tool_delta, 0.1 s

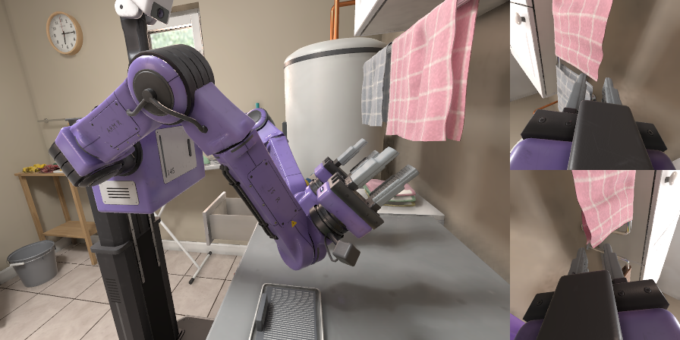R 211 94 342, 69 -71 -16, -69 -71 16, 30. L 253 105 528, 69 -70 -16, 69 71 -15, 30. Base. Camera 1222, -2 25 97, 100 6 0

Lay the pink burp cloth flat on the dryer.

R504498529490501499500 L500505524510500500500 B500500500
